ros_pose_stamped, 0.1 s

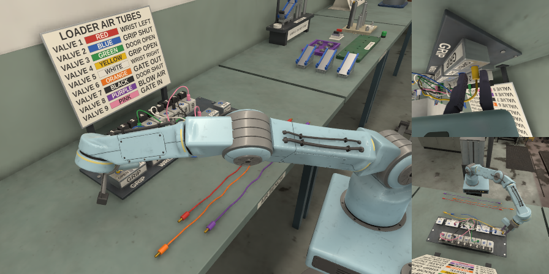R 723 298 919, 43 -47 -77, 75 66 1, 23. Base. Camera 160 735 1472, 42 -71 -57, -87 -49 -3
pose: {position: {x: 0.7235, y: 0.2977, z: 0.9189}, orientation: {x: 0.387, y: 0.858, z: -0.136, w: 0.310}}
gripper: {position: 0.0235}
base: {forward: 0.0000, left: 0.0000, turn_left: 0.000}

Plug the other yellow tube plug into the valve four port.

pose: {position: {x: 0.7154, y: 0.3062, z: 0.9479}, orientation: {x: 0.386, y: 0.858, z: -0.136, w: 0.310}}
base: {forward: 0.0000, left: -0.0001, turn_left: 0.000}
